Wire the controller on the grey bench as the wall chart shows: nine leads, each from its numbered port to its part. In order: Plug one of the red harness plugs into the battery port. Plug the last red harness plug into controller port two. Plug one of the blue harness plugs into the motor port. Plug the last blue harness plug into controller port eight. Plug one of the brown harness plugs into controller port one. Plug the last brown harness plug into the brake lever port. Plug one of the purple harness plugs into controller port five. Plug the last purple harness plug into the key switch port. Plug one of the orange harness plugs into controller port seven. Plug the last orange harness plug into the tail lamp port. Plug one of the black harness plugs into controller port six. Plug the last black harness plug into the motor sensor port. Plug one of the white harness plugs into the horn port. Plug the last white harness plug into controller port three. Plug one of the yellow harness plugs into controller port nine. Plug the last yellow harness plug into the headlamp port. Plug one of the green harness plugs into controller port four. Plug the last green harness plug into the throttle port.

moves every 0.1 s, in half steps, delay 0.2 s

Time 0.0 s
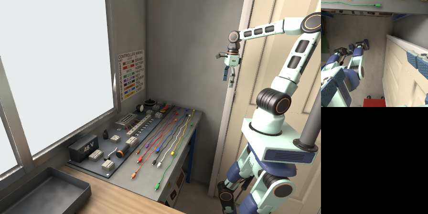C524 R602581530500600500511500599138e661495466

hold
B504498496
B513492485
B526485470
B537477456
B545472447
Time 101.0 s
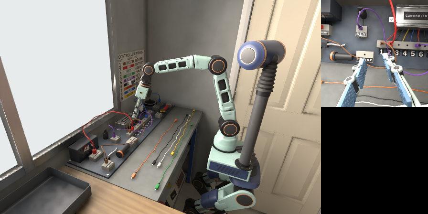C524 R464619503480598500503501600040e565543488

R590502584505458455500
R590504584508458457500
R590506584512458458500
R588512583517456458500
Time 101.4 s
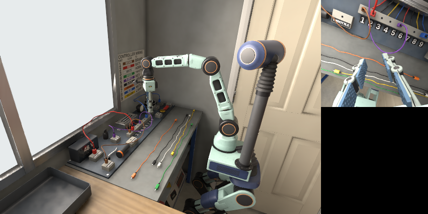C524 R482619518509600500475502597040e561545493

R588522580520456460500
R584530578523458463500
R581540576526458467500
R578552574529456469500
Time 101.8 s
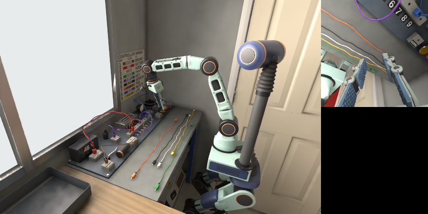C524 R503623537536591522443503582040e561546494

R573566570532456471500
R562580565534458475500
R550590557534460480500
R538588543530464485500
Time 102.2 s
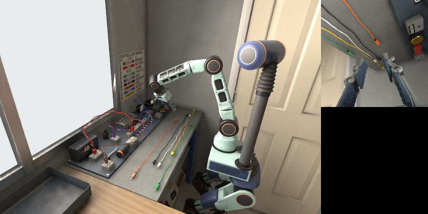C524 R518635551542576550423502564040e564544492

R526580533524472490500
R515562520516480494500
R508540510508488496500
hold
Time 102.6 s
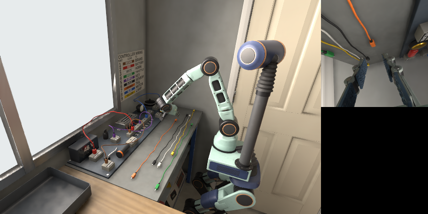C524 R525652559535559572410500544040e559546492

hold
R500500500
hold
R502506508500500500482
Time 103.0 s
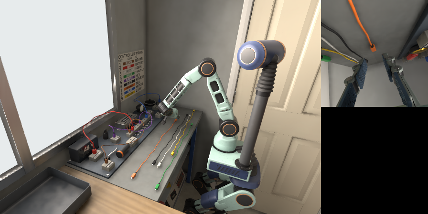C524 R526656560534557575409500541040e556547492

R508518523
R511526527
R507528515
R501524503
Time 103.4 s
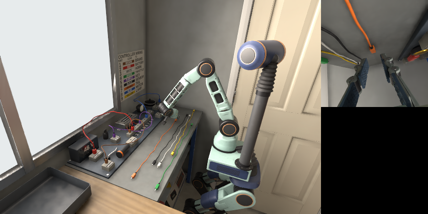C524 R527658563534557575409500541026e555548493

R499518502
R500510500
hold
hold
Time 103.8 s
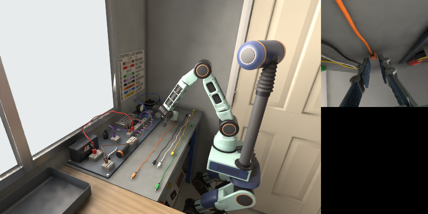C524 R528663565534557575409500541022e551550495

R499500502501500503478
hold
R500500500500500500500
hold
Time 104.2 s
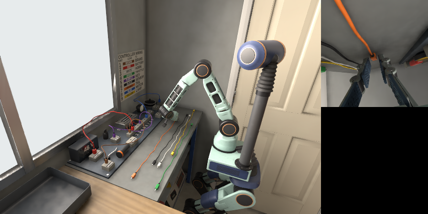C524 R528663565533557575409499541020e551550495

hold
hold
hold
hold
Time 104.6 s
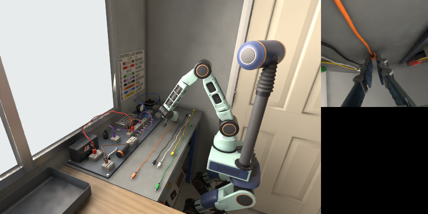C524 R528663564533557575409500541012e551550495

R498482496499502502500
R494462491497508505500
R488438486490518510500
R483424486483526517500
R480412484479534527500
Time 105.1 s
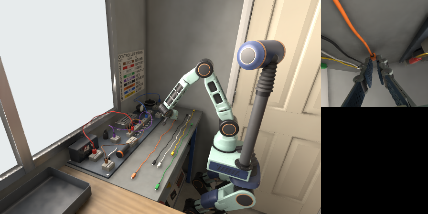C524 R527659563534559574410498543012e554549494

R477406484476540534500
R471406482474542538500
R468412483474542541500
R462418481475540543500
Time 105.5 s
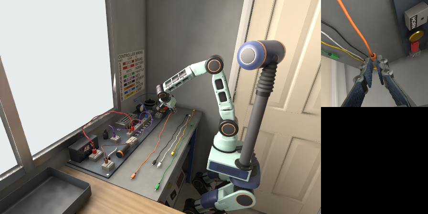C524 R522638560536578552427489567012e570542492

R456426479476538544500
R447442475478538546500
R439458475479538548500
R434476476482538551500
